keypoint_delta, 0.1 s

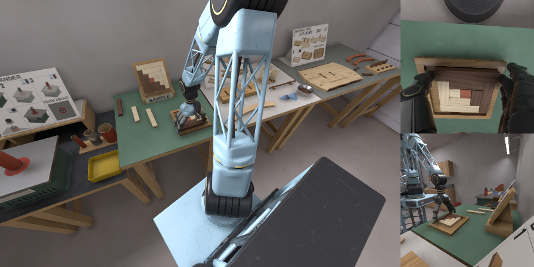R -53 702 624, -1 100 0, -92 -1 -38, 144, tips 0 -86 176, 30 95 176, 0 82 179, -30 95 176. Base. Camera 748, 0 79 61, 100 0 0

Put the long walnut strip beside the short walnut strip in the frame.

R502506501484502492512499504t500513503i500500500m500480504r500500500 B500500500
